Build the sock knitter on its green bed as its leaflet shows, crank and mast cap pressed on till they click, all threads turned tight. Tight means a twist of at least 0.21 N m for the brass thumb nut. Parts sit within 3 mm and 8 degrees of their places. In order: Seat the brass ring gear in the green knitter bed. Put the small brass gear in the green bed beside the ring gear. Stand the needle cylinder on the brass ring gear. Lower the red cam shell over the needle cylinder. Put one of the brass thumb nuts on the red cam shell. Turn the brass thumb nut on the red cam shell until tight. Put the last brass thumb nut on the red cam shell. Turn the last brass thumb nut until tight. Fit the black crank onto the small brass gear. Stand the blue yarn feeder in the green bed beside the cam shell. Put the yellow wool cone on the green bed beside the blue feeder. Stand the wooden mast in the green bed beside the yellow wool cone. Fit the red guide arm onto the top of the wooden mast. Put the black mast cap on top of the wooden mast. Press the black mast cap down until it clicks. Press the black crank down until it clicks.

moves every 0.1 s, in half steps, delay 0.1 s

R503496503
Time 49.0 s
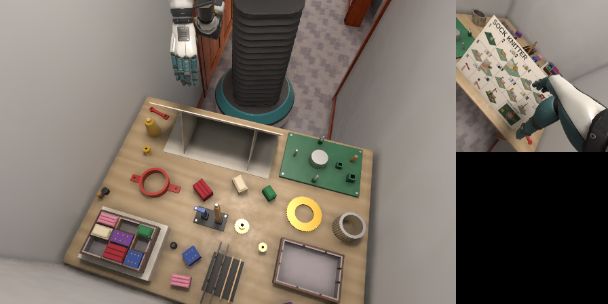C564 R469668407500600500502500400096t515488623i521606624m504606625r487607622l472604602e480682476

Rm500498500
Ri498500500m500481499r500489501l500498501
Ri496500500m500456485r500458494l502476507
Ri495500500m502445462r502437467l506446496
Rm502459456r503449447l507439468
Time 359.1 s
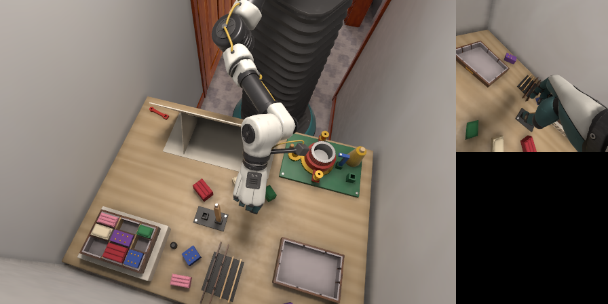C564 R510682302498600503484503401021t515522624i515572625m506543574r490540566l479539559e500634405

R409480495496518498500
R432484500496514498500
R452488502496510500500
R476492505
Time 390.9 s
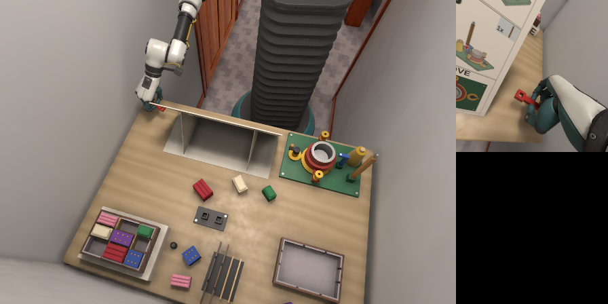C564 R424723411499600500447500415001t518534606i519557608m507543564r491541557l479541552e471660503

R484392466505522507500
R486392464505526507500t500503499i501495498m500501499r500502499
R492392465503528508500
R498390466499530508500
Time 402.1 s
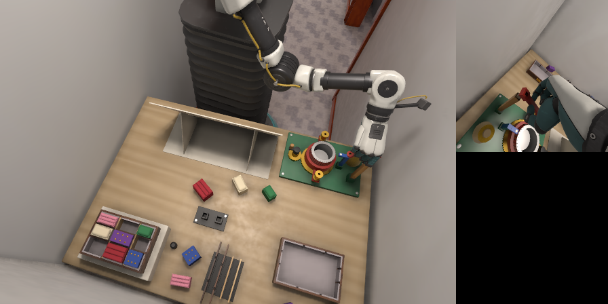C564 R599689337501600499481499402002t518533607i519556607m507545563r490543556l478541551e539668403

R499498504
hold
Ri501497498
Rt500501499i500499499
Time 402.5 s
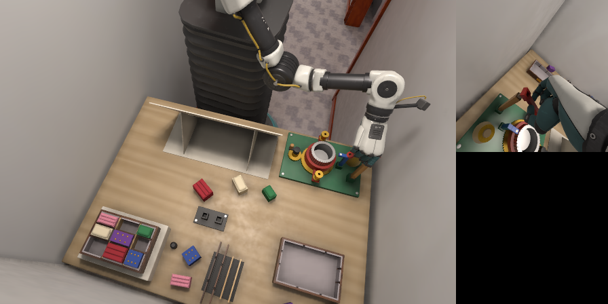C564 R599690337501600499481499402002t518533607i519556607m507545563r490543556l478541551e539668404

Rt500499500i500501500
Rt500496500i499503500
Rt500494500i499505500
Rt499490501i498511500m500499505r500498503l500500503
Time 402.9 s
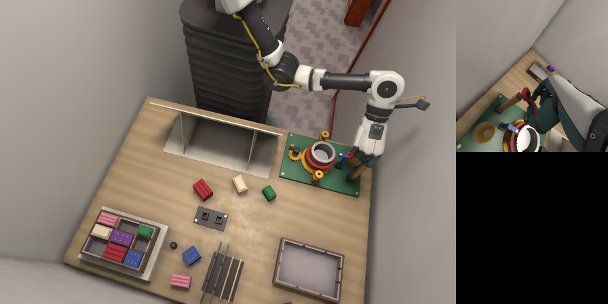C564 R599690337501600499481499402007t518530607i518560607m507545563r490543556l478541551e539668404

Rt500495500i499509500m500499506r500497504l500499503
Rm500500506r500499505l501498506
Rt500501499m500500506r500499503
Rm500500505r500500502l500500503
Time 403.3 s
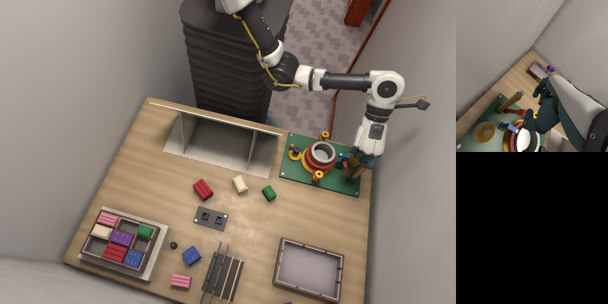C564 R599690337501600499481499402017t518524607i517568607m507544569r490541561l479540556e539668404

Rm500499504r500500502l500500502
Rr500500502l500500502
Rr500500502
Rr500500502
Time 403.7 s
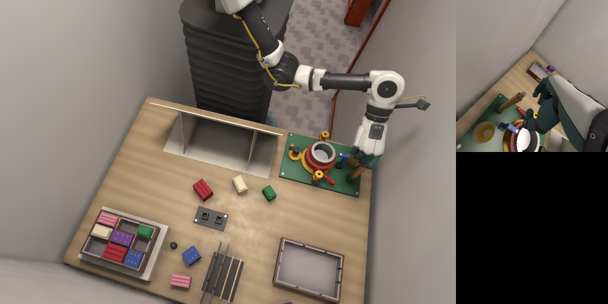C564 R599690337501600499481499402016t517525607i517569607m507543574r490540564l478539559e539668404

Rr500500502
hold
hold
R499484504
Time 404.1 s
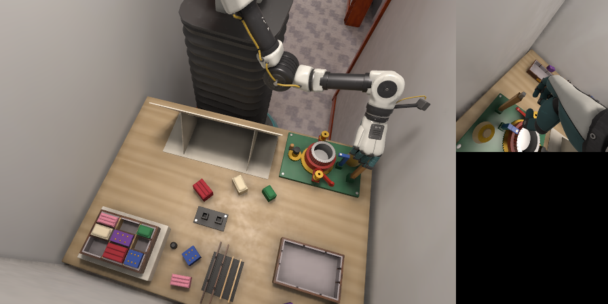C564 R599690337501600499481499402016t517525607i517569607m507543574r490540566l478539559e539668403

R499470504
R499452504
R494442504
R478442509
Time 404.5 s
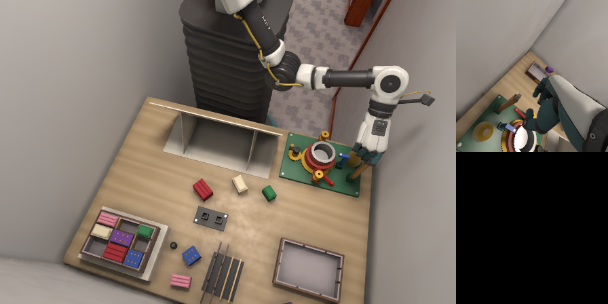C564 R599683338501600499481499402016t517525607i517569607m507543574r490540566l478539559e540667403

R459454514
R457472515
R468484513
R482492509
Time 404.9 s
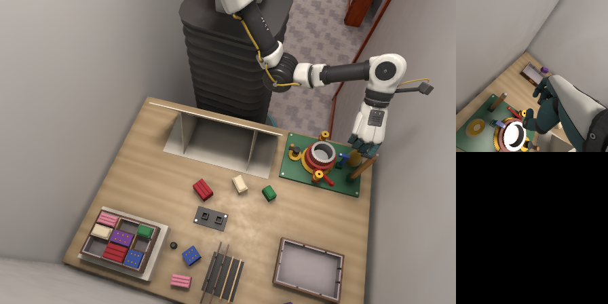C564 R592676340501600499481499402016t517525607i517569607m507543574r490540566l478539559e539668402

hold
hold
hold
hold
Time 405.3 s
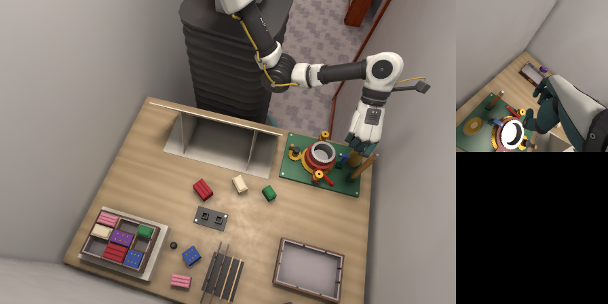C564 R590675340501600499481499402016t517525607i517569607m507543574r490540566l478539559e537669402

hold
Ri500500501
Rt501498504i499504507
Rt500487514i497516515
Rt501474517i498529515
Rt499469512i500528509
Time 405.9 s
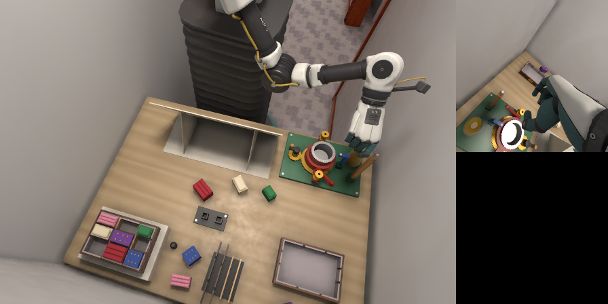C564 R590675340501600499480499402037t518512620i514586623m507543574r490540566l478539559e538669402

Rt499476503i501516502
Rt497488499i500508499
Rt498495499i500504499
hold
hold
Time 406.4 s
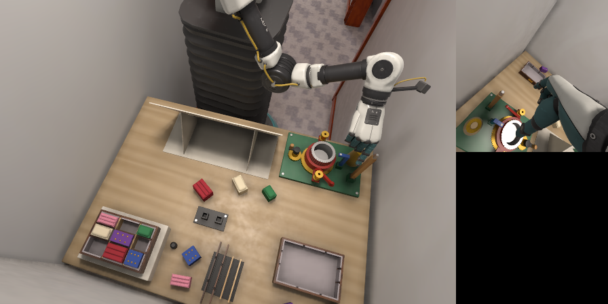C564 R590675340501600499480499402071t515488623i515605624m507543574r490540566l478539559e538669402

R504498493503494499500t500505502i500498501
R510498482504486499500t500510503i500494502m500500499r500500499l501500499
R513500467508478501500t500508501i500496501m500500501r500500501l501500500
R515504456509470503500t500504500i500493501
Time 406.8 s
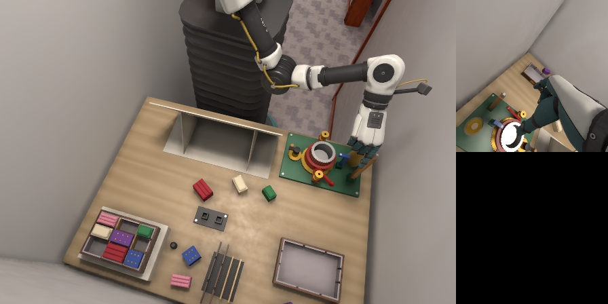C564 R592675337501600501487501401063t515494625i515602625m507543573r490540565l479539559e537668400

R512506447511466506500t500501499r500500501
R508506446511464506500t500502499i500495500
R500506445511464504500t500504500i500495500
R493506447511464504500t500505500i500495500
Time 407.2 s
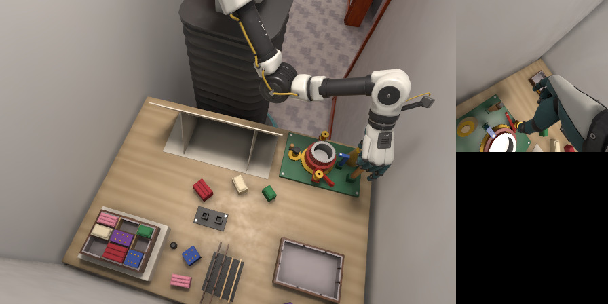C564 R594678326496599509511510401056t516498624i515595625m507543575r490540566l479539559e535664389

R486504447511464506500t500505500i500495500
R481504449510464508500t500505500i500495500
R476506452510464508500t500505500i500495500
R474506458509464505500t500505500i500495500
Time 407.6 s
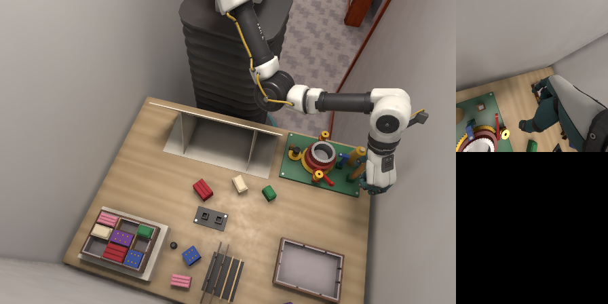C564 R591680315487598516535519408046t516504624i515588625m507543575r490540566l479539559e531659377

R471506461509464505500t500505500i500495500
R467506466509462505500t500504500i500495500
R468506470507462504500t500504500i500495500
R468508475507462504500t500504500i500495500
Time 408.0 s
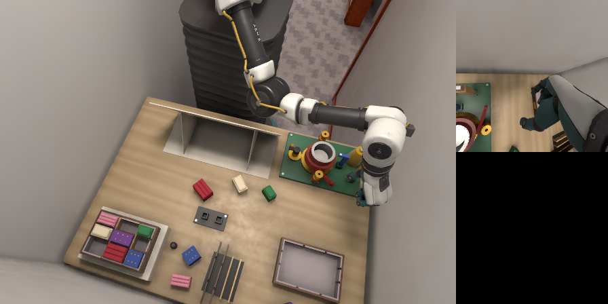C564 R585682307479596518557527422038t516510624i515582625m507543575r490540566l479539559e525654369

R471510480505462504500t500504500i500495500
R473510485506462502500t500509500i500495500
R473512491506462502500t500504500i500495500
R475510494504464501500t500504500i500495500
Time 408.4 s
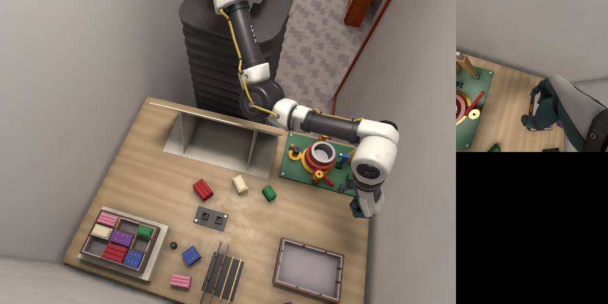C564 R578685302471595515577532445026t515518624i515575626m507543575r490540566l479539559e519650363

R480512497502462501500t500503500i500496500
R483514501502462501500t500504500i500496500
R485516506502462501500t500504500
R489516509503462499500t500501500i500499500
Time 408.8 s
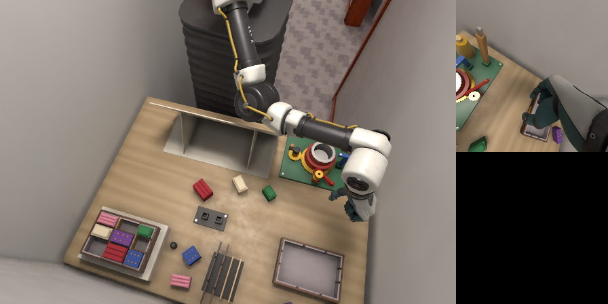C564 R575688301467594509587534465021t515521624i515571626m507543575r490540566l479539559e516650361

R492518512503462499500t500504499i500495499m500500499r500500499
R493518515503462499500t499503500i499499500r499500500
R496518518501462496500t500504499i500496499r500500499
R497520520501460496500t500499500i500501500r500500501
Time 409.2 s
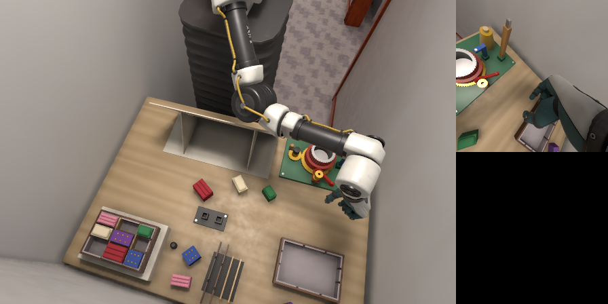C564 R573693303467594500594533494016t515524624i515568625m507543574r490540566l479539559e514650361

R501520522501460496500t500499500i500501500m500500501
R504522525501462496500t500499501
R507522528500462494500
R508522532500462494500
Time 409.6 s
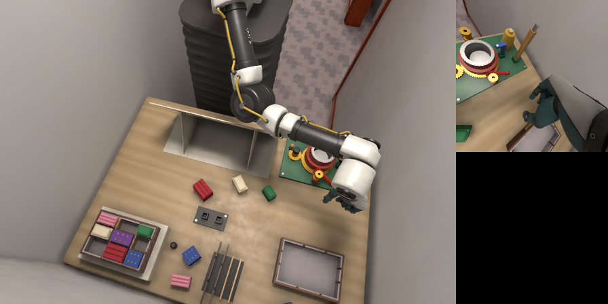C564 R574698306470595493594531517017t515524624i515569625m507543575r490540567l479539559e514651362

R508520532501462492500
R509522535501462492500
R513522536501464492500
R516522539501464492500
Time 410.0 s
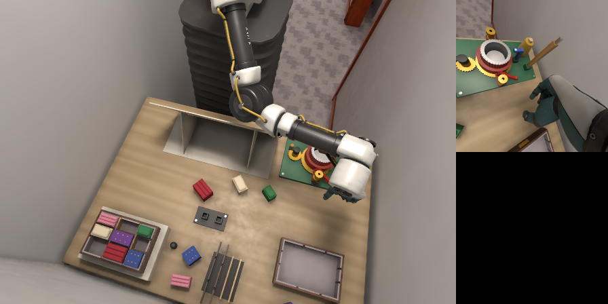C564 R576703312478597486587526542017t515524625i515569625m507543575r490540567l479539559e513653364

R517522544501462490500
R518522546500462487500
R520520547500464487500
R521520549500464487500
